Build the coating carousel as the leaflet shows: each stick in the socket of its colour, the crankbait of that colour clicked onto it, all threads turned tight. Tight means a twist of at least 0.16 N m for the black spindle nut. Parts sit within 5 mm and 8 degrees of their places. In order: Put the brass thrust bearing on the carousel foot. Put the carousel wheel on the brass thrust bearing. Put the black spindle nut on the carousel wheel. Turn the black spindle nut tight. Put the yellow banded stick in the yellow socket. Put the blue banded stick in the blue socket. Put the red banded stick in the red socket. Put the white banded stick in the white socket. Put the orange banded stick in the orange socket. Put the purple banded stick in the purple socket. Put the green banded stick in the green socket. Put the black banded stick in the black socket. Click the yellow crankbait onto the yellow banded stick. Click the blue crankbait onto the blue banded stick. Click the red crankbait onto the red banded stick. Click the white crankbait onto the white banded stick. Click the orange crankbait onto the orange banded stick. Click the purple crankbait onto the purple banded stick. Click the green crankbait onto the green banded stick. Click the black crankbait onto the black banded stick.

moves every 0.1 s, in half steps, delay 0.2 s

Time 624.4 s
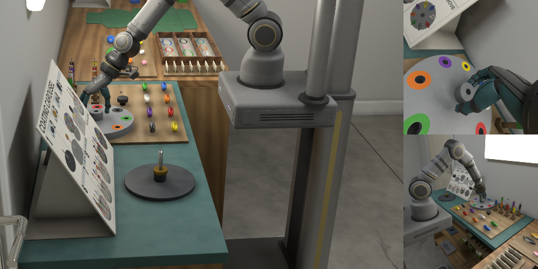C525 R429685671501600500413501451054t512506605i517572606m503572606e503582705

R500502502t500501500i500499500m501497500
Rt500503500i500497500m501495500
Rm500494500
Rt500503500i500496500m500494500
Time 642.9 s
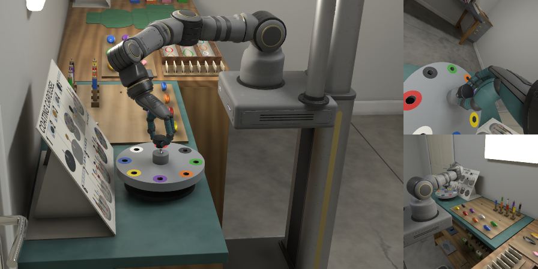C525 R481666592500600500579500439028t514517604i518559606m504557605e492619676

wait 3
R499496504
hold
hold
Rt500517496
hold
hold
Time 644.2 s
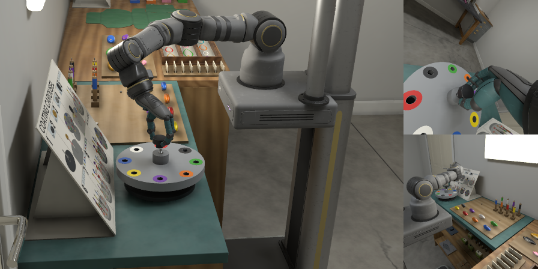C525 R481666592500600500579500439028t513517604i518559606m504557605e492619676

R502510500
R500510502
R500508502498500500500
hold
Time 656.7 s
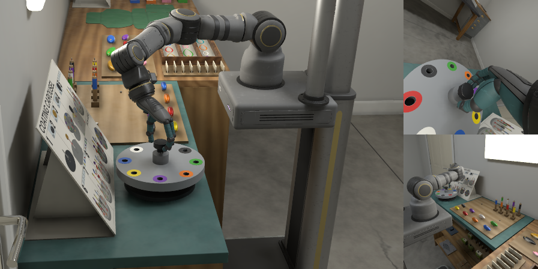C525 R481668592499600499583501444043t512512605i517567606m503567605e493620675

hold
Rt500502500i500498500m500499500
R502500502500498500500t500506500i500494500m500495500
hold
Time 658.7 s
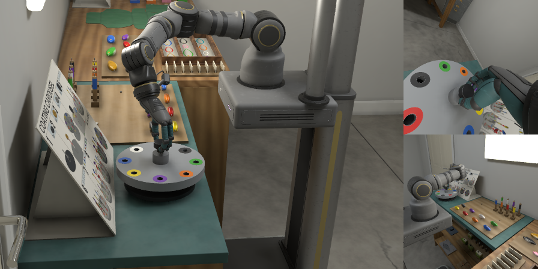C525 R482669591498600501545502411029t513518605i519559606m503558605e489614688

R503504507496634499500
R499500506494634499500
R497496505494638499500t505517496m501493498
R495494505494644501500
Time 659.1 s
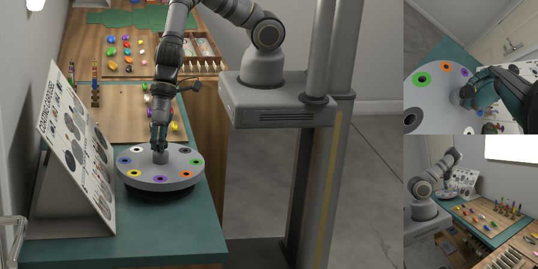C525 R482669591499600502464502407028t509518604i518559606m503559605e507583682

R495496505496648501500
R497496504497650504500t502516496
R499496504499652504500
R502498502502652502500
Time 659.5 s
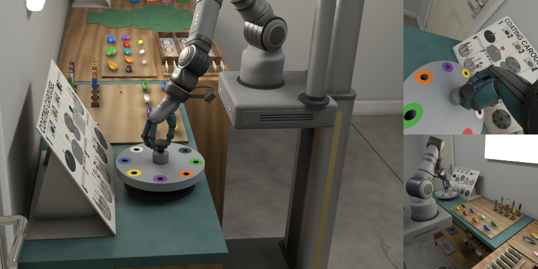C525 R482669592501600500411501455028t512518604i519560606m503559605e521579669

R502498502502650500500
R503498505502646500500t501518496i499489497m500495499
R503498505502636500500
R505498505502602500500
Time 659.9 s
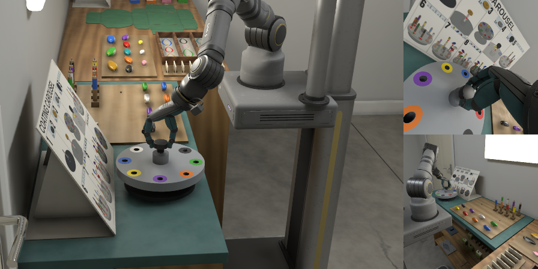C525 R481669591500600499403500524029t511517604i518558606m503558605e523588658

hold
R504498503500528500500
R504498503
hold
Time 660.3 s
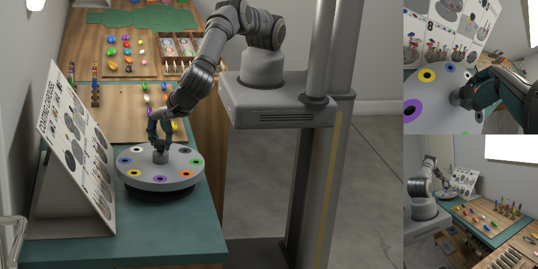C525 R481669592499600500433500575029t510517604i519558606m503559606e524604648

hold
R500498502500500500500
hold
hold
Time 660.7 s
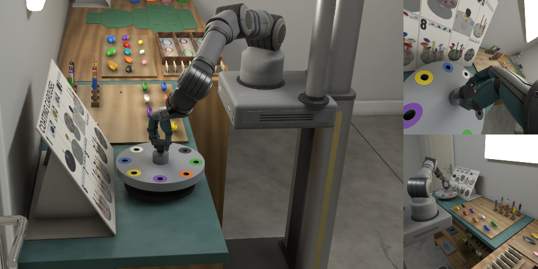C525 R481669592499600500437500578029t511518604i519559606m503559606e524606647

hold
R500498502500500500500
Rt501518496m501494498
hold
hold
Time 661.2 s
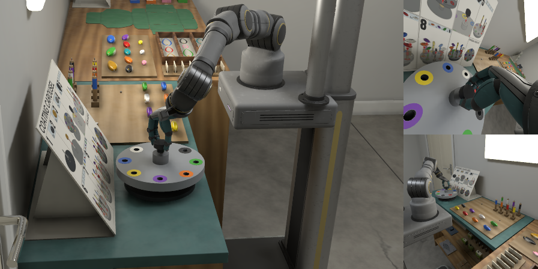C525 R481669592499600500437500578029t510518604i519559606m503559606e524606646

hold
R502498502500498500500t500509499i499494499m500497499
R504498503500496498500t500500499i500499500m499500500
R504498503500492498500t500499500i500501500m500501500
R504498503500484498500t500498500i500501500m500502500
R502498502500450500500t500498500i500502500m500502500
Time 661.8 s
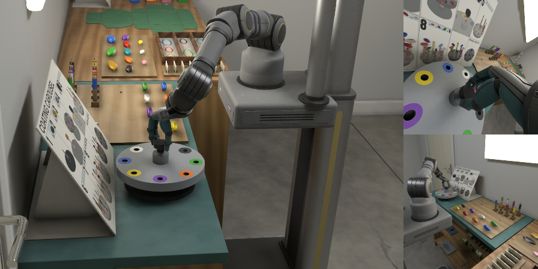C525 R481669592499600500437500577031t510516604i519560606m503560606e524606647

R500498502500412500500t500497500i500502500m500503500
R500496502500380500500t501495500i499507499m500506500
R501496504500364500500t501497500i499506499
R503498505500358500500t502498500i499504499
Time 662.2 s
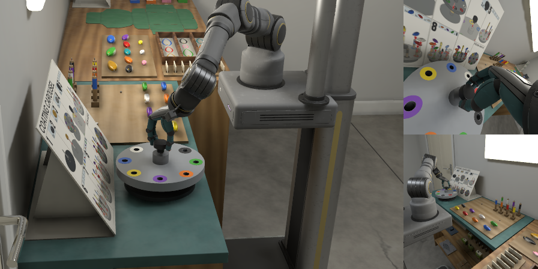C525 R482669592500600500423500564035t510515604i519562606m503562606e524599650

R503500505500356500500m500501499e488418587
R503500505500356500500t501500500i500499500
R504500503500356500500
R503500505500360498500
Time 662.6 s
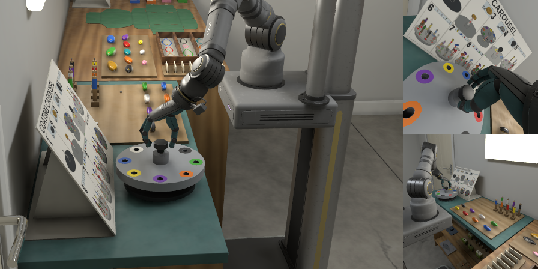C525 R481668592499600500400499497043t512512604i518567605m503567606e524583662

R503500505500364498500
R500500502500366500500
R496498499498368500500
R492492498496366499500e339644610
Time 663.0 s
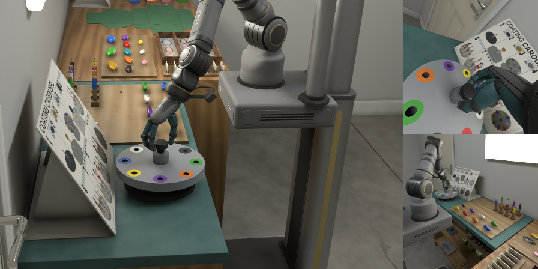C525 R483669592500600502435502424042t512512604i518566605m503567605e515578677

R490484498492364498500e355680593
R487482502493360496500
R487484504493358494500
R491492506497356495500
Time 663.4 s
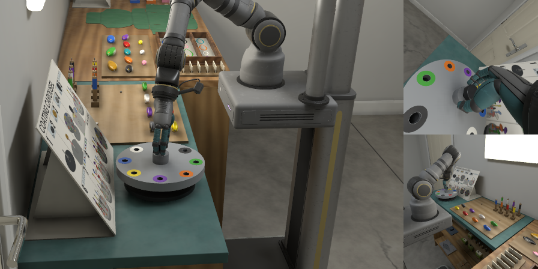C525 R483670591498600503501503400042t512512604i518566605m503567605e493600690

R495500505499356496500
R501502506499374496500
R503504505499402494500
R503502505499438494500
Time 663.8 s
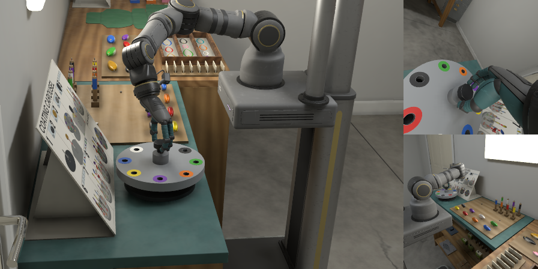C525 R481668591497600500568502427042t512512604i518566605m503567605e491618679

R503502505
R501500504502486498500
Rt500501500
Rt500505500i500495500m500495500
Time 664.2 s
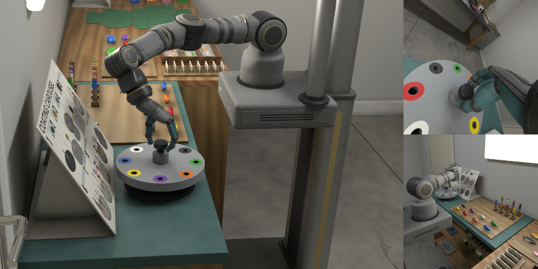C525 R482669592500600499589500454042t512512604i518566605m503567605e495621669

hold
Rt500505500i500495500
Rt500504500i500495500m500495500
Rt500504500i500498500m500496500
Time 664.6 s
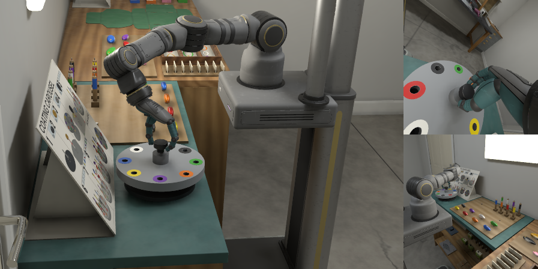C525 R482669592500600500590500456035t512515604i518562605m503563605e496621668

Rt500499500i500501500m500495500
Rt501503500i500497500m500499500
Rt501509498i499493499m500498499
Rt501516497i499490498m500497499
Rt501512497i499492498
R500500502500526500500t501512498i500491498m500496499
R498500502500566502500e458484587
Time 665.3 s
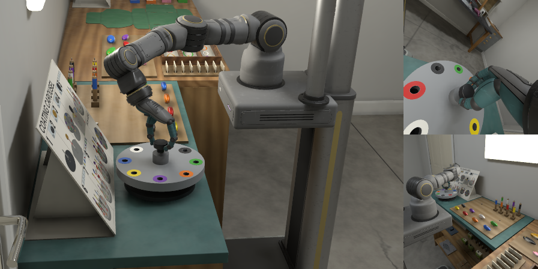C525 R482669592500600500590500455029t513518604i518561605m503560605e496621668

R498498502498606502500
R500498502498632500500t501513497i499490498m501495499
R500498502496644499500t500515497i499489498
R502500502496650497500t500517496i499488497m500494498
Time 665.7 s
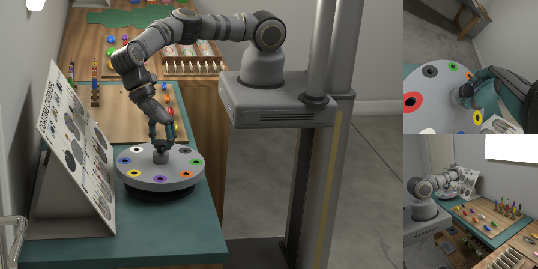C525 R481669592498600501570502429029t513518605i519561605m503560605e492619677

R504502503496648499500m500495498
R503504505494642499500e608322461
R501504506494636499500i499490498
R499500506494634499500
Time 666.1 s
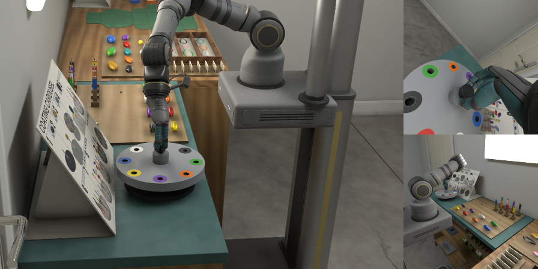C525 R482669591498600502491502400028t511518605i518559605m503559605e497593688

R497496505494636499500t506517496
R495496503496642501500
R495496503496646501500
R496496501497650504500
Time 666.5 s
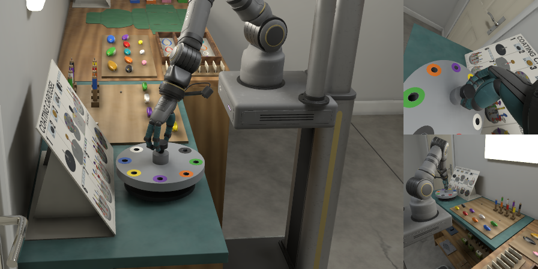C525 R482669592501600501435502424028t510520604i519561606m503561605e514579677

R498498502499652504500e524554413
R500498502502652502500
R500498502502652502500
R502498502502648500500
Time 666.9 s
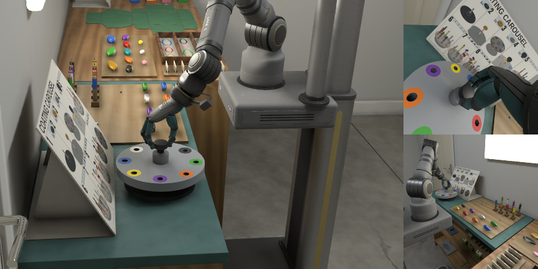C525 R481669592501600499400501501029t512518604i518559606m503559605e524583662

R502498502502642500500
R504500503502608500500
R504500503502566500500
Rt507518496
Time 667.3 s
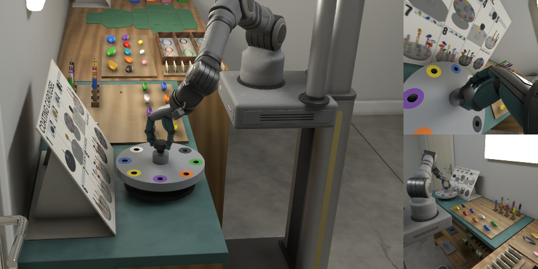C525 R481669591500600499422500563029t510518604i518559606m503559605e524595652

hold
hold
hold
Rt504515497i499491498m500496499
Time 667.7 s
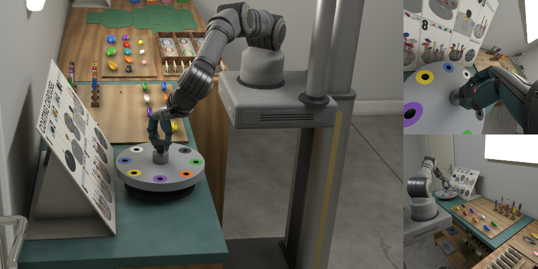C525 R481669592499600499436500577029t512518605i518559606m503559605e525605647

R502498502500498498500t502506499i499496499m500498500
R502498502500496498500t500499500i500501500m500501500
R502500502502486498500
R500500502502452498500t500498500i500501500m500502500
R500500502502412500500t500498500i500502500m500502500e496410548
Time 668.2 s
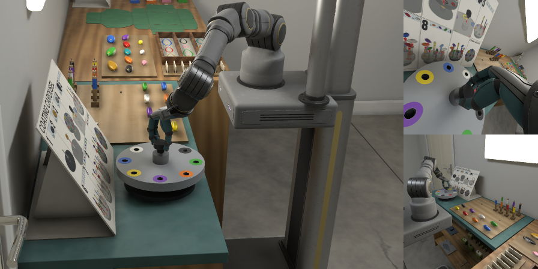C525 R482669592499600499435500576031t512517605i518561606m503560605e525604647

R499498504500382500500t500495500i500505500m500505500
R501498504500364500500t500494500i500506500m500506500
R503498505500358500500t501496500i500504500m500504500
R505500503502356500500t501499500
